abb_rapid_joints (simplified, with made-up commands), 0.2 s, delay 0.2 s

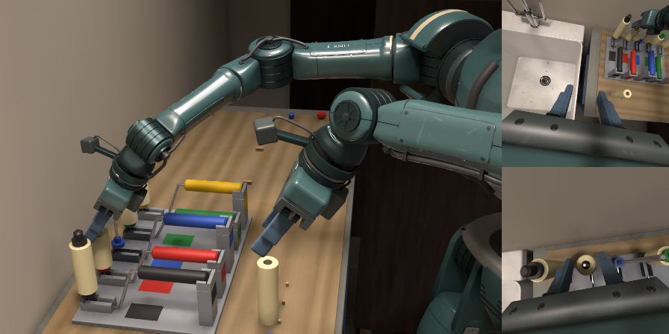R joints 87 33 -100 62 -117 61 65, 692 -303 142, 50 -23 -84, -42 -91 0, 46. L joints 122 39 -110 109 -84 56 35, 506 84 323, 44 -31 -84, -58 -82 0, 44. Torso joints 479. Base. Camera 758 752 807, -29 -83 -48, -94 34 -2
T_ROB_R: MoveAbsJ [86.5,32.8,-99.6,61.9,-117.5,60.9,64.8], v10, fine, tool0;
T_ROB_R: g_MoveTo 45.7;
T_ROB_L: MoveAbsJ [122.4,38.9,-110.2,108.8,-84.4,55.8,35.4], v10, fine, tool0;
T_ROB_L: g_MoveTo 44.0;
Set_torso [479.2];
Set_base [0.0,0.0,0.0];

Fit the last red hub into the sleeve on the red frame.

T_ROB_R: MoveAbsJ [95.8,35.1,-100.9,65.9,-111.7,67.8,62.4], v300, fine, tool0;
T_ROB_L: MoveAbsJ [122.6,38.9,-110.1,108.6,-84.1,56.0,35.2], v20, fine, tool0;
Set_torso [476.6];
Set_base [-0.1,-0.1,0.0];
